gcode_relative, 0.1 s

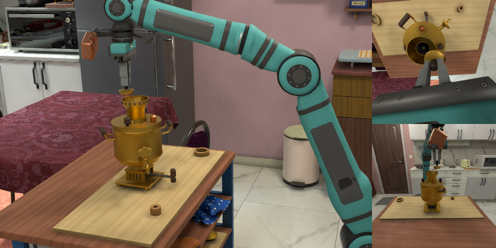R 795 -100 361, 0 1 -100, 18 98 1, 16. Camera 589 1465 722, 2 -95 -31, -100 -1 -3

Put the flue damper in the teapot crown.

G91 G1 X-3.5 Y-4.8 Z-14.3 A0.0 B0.0 C0.0 S0.1
